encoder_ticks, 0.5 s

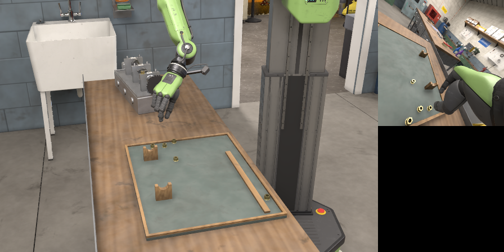R joints -51 97 108 -42 111, 406 -518 978, 9 -20 -98, 90 -41 17, 13, tips 15 28 124, 15 66 125, 7 44 75, -10 40 66. Torso joints 830. Base. Camera 1707 -411 1562, -90 -2 -43, -2 100 -1
1464,3149,3275,1566,3307,13,15,28,124,15,66,125,7,44,75,-10,40,66,830,0,0,2048

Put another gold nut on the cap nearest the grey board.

1483,3129,3282,1554,3281,12,15,27,124,14,66,125,7,44,75,-10,40,66,772,0,0,2048
